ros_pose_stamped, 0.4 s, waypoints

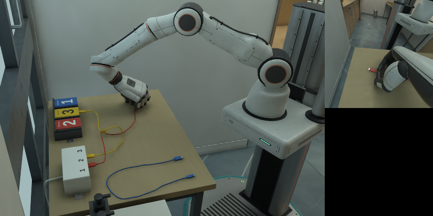R 319 -511 -3, -23 -28 -93, -71 70 -3, 0, tips 25 57 154, 27 75 156, 9 62 98, -14 58 88, -30 57 79. Base. Camera 1055 572 773, -55 -66 -52, -78 62 4
pose: {position: {x: 0.3185, y: -0.5107, z: -0.0027}, orientation: {x: 0.379, y: -0.907, z: 0.085, w: 0.163}}
gripper: {position: 0.0000}
thumb: {thumb_x: 0.0246, thumb_y: 0.0568, thumb_z: 0.1541}
index: {index_x: 0.0265, index_y: 0.0753, index_z: 0.1564}
middle: {middle_x: 0.0091, middle_y: 0.0625, middle_z: 0.0982}
ring: {ring_x: -0.0140, ring_y: 0.0577, ring_z: 0.0877}
little: {little_x: -0.0302, little_y: 0.0566, little_z: 0.0793}
base: {forward: 0.0000, left: 0.0000, turn_left: 0.000}

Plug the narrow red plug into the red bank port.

pose: {position: {x: 0.3359, y: -0.5027, z: 0.0367}, orientation: {x: 0.425, y: -0.887, z: 0.095, w: 0.150}}
thumb: {thumb_x: 0.0255, thumb_y: 0.0660, thumb_z: 0.1502}
index: {index_x: 0.0284, index_y: 0.0664, index_z: 0.1515}
middle: {middle_x: 0.0092, middle_y: 0.0621, middle_z: 0.0944}
ring: {ring_x: -0.0139, ring_y: 0.0589, ring_z: 0.0852}
little: {little_x: -0.0303, little_y: 0.0576, little_z: 0.0768}
